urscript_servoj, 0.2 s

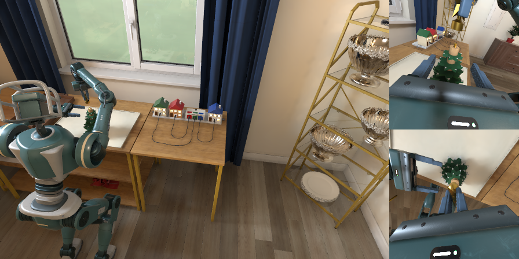R joints 115 -2 -85 55 -72 108 -157, 487 36 303, 0 -1 -100, 60 -80 1, 12. L joints 43 53 -41 107 134 -45 -63, 468 92 204, 16 -98 -8, -99 -16 1, 85. Torso joints 250. Base. Camera -747 -815 1147, 77 8 -63, 14 -99 4
servoj([2.0008, -0.0271, -1.4797, 0.9624, -1.2576, 1.8799, -2.7348]) # right
rq_move(228) # right
servoj([0.7533, 0.9197, -0.7168, 1.8653, 2.3423, -0.7921, -1.1022]) # left
rq_move(58) # left
set_torso([0.250])
set_base([0.000, 0.000, 0.0000])

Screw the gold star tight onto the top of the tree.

servoj([1.9878, 0.0015, -1.4810, 1.0175, -1.2588, 1.8657, -2.7114]) # right
rq_move(255) # right
